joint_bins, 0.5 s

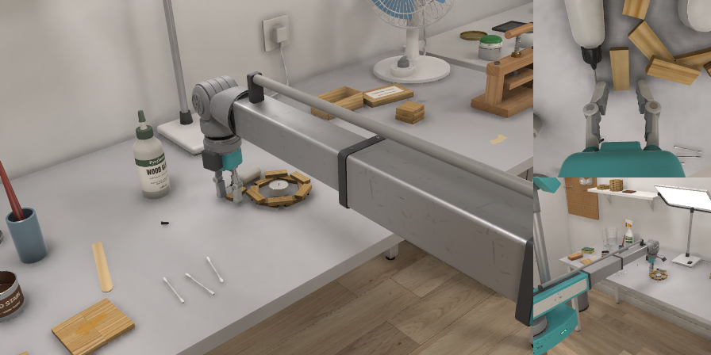R joints -89 245 245 1 -91 75, 64 968 14, -1 -1 -100, 25 -97 1, 30. Torso joints 459. Camera -417 107 581, 48 73 -48, 80 -59 -8

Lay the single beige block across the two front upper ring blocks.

128 128 128 128 128 128 43 128
